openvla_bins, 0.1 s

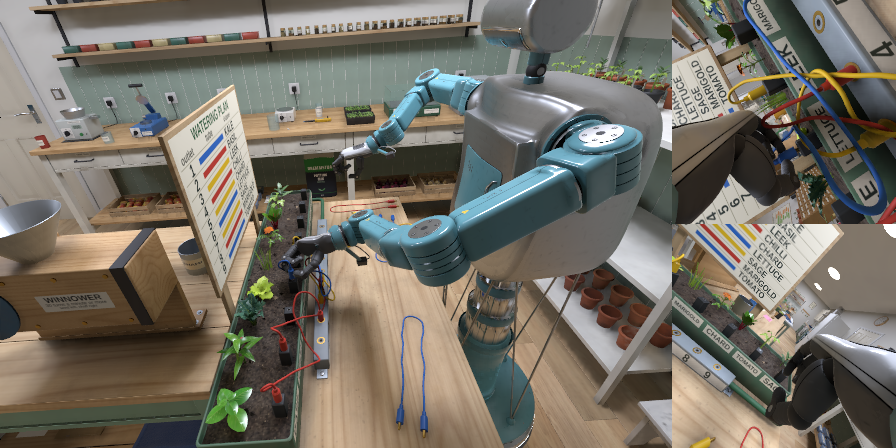R 29 -166 1140, -30 81 51, -95 -23 -19, 12, tips 17 28 106, 18 66 108, 6 44 74. L -116 124 782, -58 70 -41, 76 28 -59, 5, tips 18 -33 106, 18 -62 108, 6 -44 73. Base. Camera 652, -7 -84 -54

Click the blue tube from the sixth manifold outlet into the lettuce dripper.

128 128 128 128 128 128 33 128 128 128 128 128 128 128 128 128 128 126 127 122 124 134 26 128 128 128 128 127 128 128 128 128 128 128 128
